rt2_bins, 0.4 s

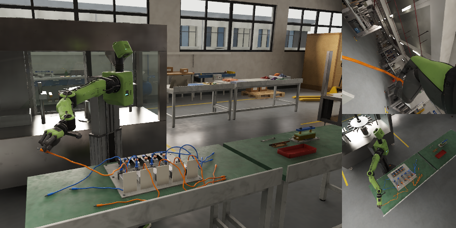R 374 -883 1179, -1 -74 -68, 57 -56 60, 0, tips 18 36 105, 19 57 107, 6 46 62, -10 43 55. Base. Camera 1395 -1554 1629, -49 84 -24, 86 51 1

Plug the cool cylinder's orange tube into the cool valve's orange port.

0 128 128 128 128 128 128 255 128 128 128 128 128 128 128 128 128 128 128 128 123 128 139
